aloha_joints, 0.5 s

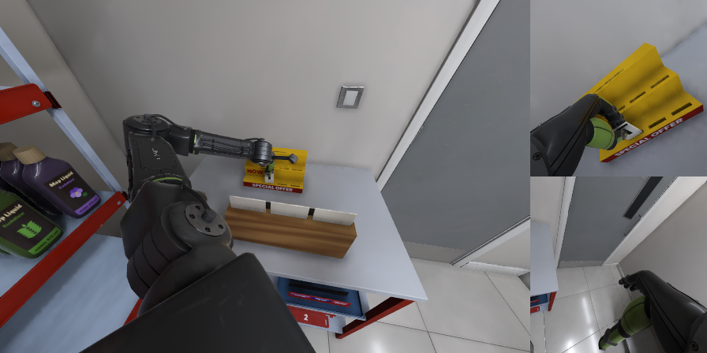R joints 145 51 -94 100 -77 98 -131, 406 -228 500, 0 0 -100, 100 0 0, 96, tips 15 -12 123, 21 106 124, 4 106 125, -13 107 122, -28 104 102. L joints 44 95 -64 113 39 -62 87, 400 549 92, 6 10 -99, -66 -74 -11, 0, tips 16 -39 124, 24 -53 125, 6 -54 125, -10 -43 56, -22 -42 50. Torso joints 452. Base. Head 57 41. Camera 68 72 579, 41 63 -66, 84 -55 0
[0.769, 1.653, -1.109, 1.973, 0.674, -1.088, 1.524, 0.00, 0.016, -0.039, 0.124, 0.024, -0.053, 0.125, 0.006, -0.054, 0.125, -0.010, -0.043, 0.056, -0.022, -0.042, 0.050, 2.537, 0.883, -1.646, 1.738, -1.340, 1.708, -2.278, 1.00, 0.015, -0.012, 0.123, 0.021, 0.106, 0.124, 0.004, 0.106, 0.125, -0.013, 0.107, 0.122, -0.028, 0.104, 0.102, 0.452, 0.000, 0.000, 0.000, 0.991, 0.719]

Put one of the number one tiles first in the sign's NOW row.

[0.759, 1.641, -1.118, 1.962, 0.658, -1.079, 1.537, 0.00, 0.017, -0.047, 0.122, 0.023, -0.049, 0.124, 0.006, -0.050, 0.123, -0.010, -0.043, 0.055, -0.021, -0.041, 0.051, 2.537, 0.883, -1.646, 1.738, -1.340, 1.708, -2.278, 1.00, 0.015, -0.012, 0.123, 0.021, 0.106, 0.124, 0.004, 0.106, 0.125, -0.013, 0.107, 0.122, -0.028, 0.104, 0.102, 0.452, 0.000, 0.000, 0.000, 0.989, 0.719]
